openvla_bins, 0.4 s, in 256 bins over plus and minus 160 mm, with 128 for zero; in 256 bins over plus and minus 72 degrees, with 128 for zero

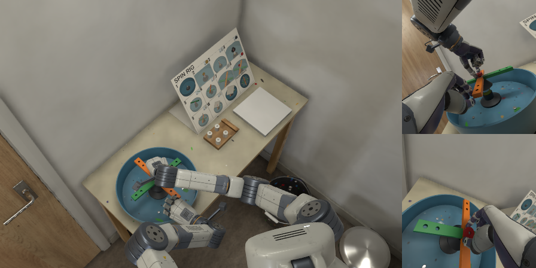R -179 168 1468, -2 53 85, -43 -77 47, 11, tips 12 28 123, 18 64 125, 7 45 63, -10 43 55, -22 42 51. L -104 261 1442, -44 -5 90, 68 63 37, 3, tips 15 -38 124, 21 -56 125, 4 -56 125, -12 -56 122, -27 -58 109. Camera 1470, 0 -52 -85

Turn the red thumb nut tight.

128 128 128 128 132 133 0 123 127 131 129 126 127 128 128 128 128 128 128 128 128 128 128 128 128 128 128 128 8 128 128 128 127 128 129 128 128 128 128 128 128 128 128 128
